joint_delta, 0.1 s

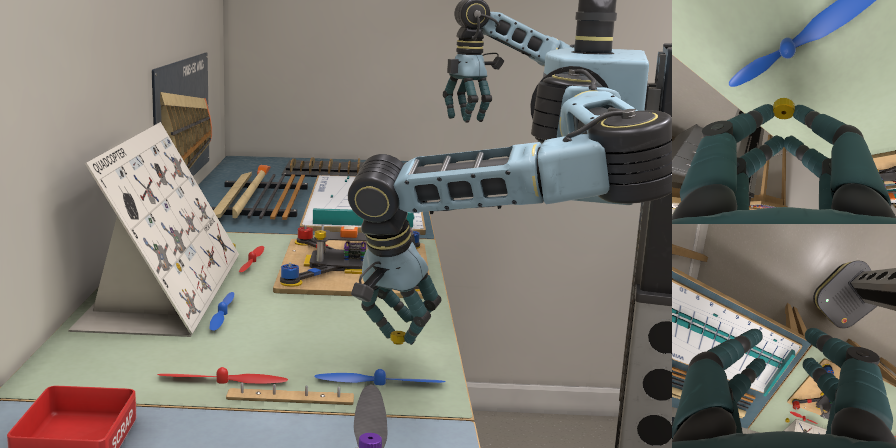R joints 116 98 -90 120 -80 114 70, 325 -423 255, 0 0 -100, -70 71 0, 42, tips 19 -29 131, 19 29 131, -19 29 131, -19 -29 131. L joints 94 115 -107 119 -78 84 -15, 255 426 68, -11 -33 -94, 96 -30 -1, 16, tips 18 16 131, 19 -17 131, -19 -7 128, -19 7 128. Torso joints 723. Base. Camera 9 1534 509, 29 -92 -26, -95 -31 2

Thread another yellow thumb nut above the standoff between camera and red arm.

R501499501499501501500500t500499501i500500500m500500500r500500500 L512427497565505413772485t500488496i500518493m500507497r500493497 T499 B500500500
